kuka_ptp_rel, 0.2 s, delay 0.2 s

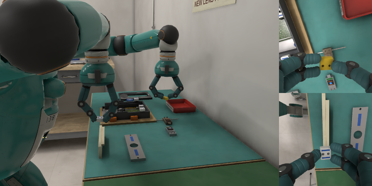R joints 106 80 -59 142 109 -92 83, 322 -188 108, 0 -1 -100, 100 8 0, 14, tips 0 -15 145, 12 16 146, -12 15 146. L joints 110 38 -65 77 -90 100 49, 555 35 87, -2 0 -100, 97 -24 -2, 15, tips 0 17 130, 12 -14 131, -12 -15 130. Torso joints 406. Base. Camera 372 -767 324, 10 96 -26, 99 -10 0

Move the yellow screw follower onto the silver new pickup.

R: GRIP(0.0)
L: PTP_REL {A1 0.86, A2 -2.81, A3 -0.15, A4 -3.33, A5 0.33, A6 0.26, A7 -16.88}
L: GRIP(0.0)
